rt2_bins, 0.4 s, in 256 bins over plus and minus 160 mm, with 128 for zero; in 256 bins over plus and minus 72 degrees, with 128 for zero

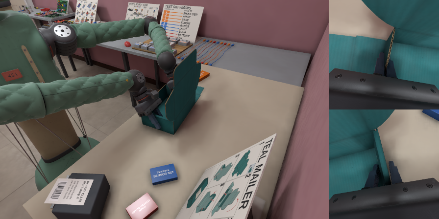R 731 298 33, 53 8 -85, 23 -97 5, 25. L 684 530 19, 50 11 -86, 21 -98 0, 3. Base. Camera 1189 -94 586, -57 53 -62, 71 70 -6

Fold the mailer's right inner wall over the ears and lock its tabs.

0 128 128 126 128 128 128 235 128 128 128 128 128 128 255 128 128 128
